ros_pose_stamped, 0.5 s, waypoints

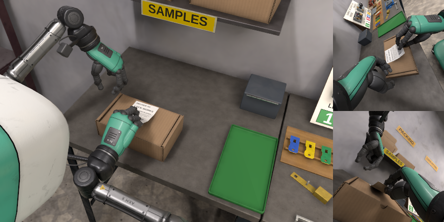R 505 73 954, 87 -1 -50, 50 -1 87, 0, tips 14 41 124, 25 50 125, 5 52 125, -10 43 56, -22 42 51. L 562 184 976, -5 13 -99, -32 94 14, 25, tips 15 -27 124, 23 -67 125, 6 -67 125, -10 -40 66, -22 -39 59. Base. Camera 36 -227 1549, 64 27 -71, 42 -91 3
right_pose: {position: {x: 0.5053, y: 0.0728, z: 0.9543}, orientation: {x: 0.615, y: 0.608, z: 0.353, w: 0.358}}
right_gripper: {position: 0.0000}
right_thumb: {thumb_x: 0.0144, thumb_y: 0.0407, thumb_z: 0.1236}
right_index: {index_x: 0.0246, index_y: 0.0504, index_z: 0.1254}
right_middle: {middle_x: 0.0051, middle_y: 0.0516, middle_z: 0.1247}
right_ring: {ring_x: -0.0099, ring_y: 0.0426, ring_z: 0.0559}
right_little: {little_x: -0.0219, little_y: 0.0419, little_z: 0.0506}
left_pose: {position: {x: 0.5622, y: 0.1840, z: 0.9760}, orientation: {x: 0.164, y: -0.984, z: -0.071, w: 0.015}}
left_gripper: {position: 0.0252}
left_thumb: {thumb_x: 0.0148, thumb_y: -0.0267, thumb_z: 0.1241}
left_index: {index_x: 0.0233, index_y: -0.0668, index_z: 0.1252}
left_middle: {middle_x: 0.0064, middle_y: -0.0669, middle_z: 0.1249}
left_ring: {ring_x: -0.0099, ring_y: -0.0401, ring_z: 0.0658}
left_little: {little_x: -0.0216, little_y: -0.0395, little_z: 0.0592}
base: {forward: 0.0000, left: 0.0000, turn_left: 0.000}

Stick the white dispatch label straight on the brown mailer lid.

right_pose: {position: {x: 0.5011, y: 0.0731, z: 0.9453}, orientation: {x: 0.618, y: 0.605, z: 0.351, w: 0.359}}
right_gripper: {position: 0.0002}
right_thumb: {thumb_x: 0.0171, thumb_y: 0.0572, thumb_z: 0.1167}
right_index: {index_x: 0.0214, index_y: 0.0410, index_z: 0.1214}
right_middle: {middle_x: 0.0054, middle_y: 0.0433, middle_z: 0.1205}
right_ring: {ring_x: -0.0102, ring_y: 0.0420, ring_z: 0.0561}
right_little: {little_x: -0.0214, little_y: 0.0415, little_z: 0.0508}
left_pose: {position: {x: 0.5640, y: 0.1741, z: 0.9735}, orientation: {x: 0.161, y: -0.984, z: -0.069, w: 0.014}}
left_gripper: {position: 0.0250}
left_thumb: {thumb_x: 0.0144, thumb_y: -0.0267, thumb_z: 0.1242}
left_index: {index_x: 0.0233, index_y: -0.0670, index_z: 0.1252}
left_middle: {middle_x: 0.0056, middle_y: -0.0667, middle_z: 0.1251}
left_ring: {ring_x: -0.0099, ring_y: -0.0402, ring_z: 0.0656}
left_little: {little_x: -0.0214, little_y: -0.0395, little_z: 0.0593}
